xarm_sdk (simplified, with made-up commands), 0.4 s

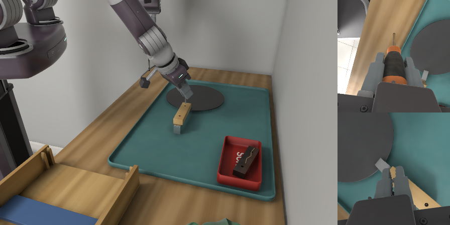R 561 -175 100, 50 25 -83, 41 -91 -3, 8. L 455 70 239, 0 0 -100, 98 -22 0, 30. Base. Camera 402 -921 456, 12 86 -49, 99 -13 0
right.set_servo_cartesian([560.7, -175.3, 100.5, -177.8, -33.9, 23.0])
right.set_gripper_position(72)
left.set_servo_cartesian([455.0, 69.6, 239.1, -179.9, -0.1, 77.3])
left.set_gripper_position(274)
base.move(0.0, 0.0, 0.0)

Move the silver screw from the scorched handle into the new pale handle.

right.set_servo_cartesian([560.6, -176.0, 100.2, -174.9, -35.8, 20.3])
right.set_gripper_position(0)
left.set_servo_cartesian([454.9, 69.5, 239.4, -179.9, -0.1, 77.3])
left.set_gripper_position(188)
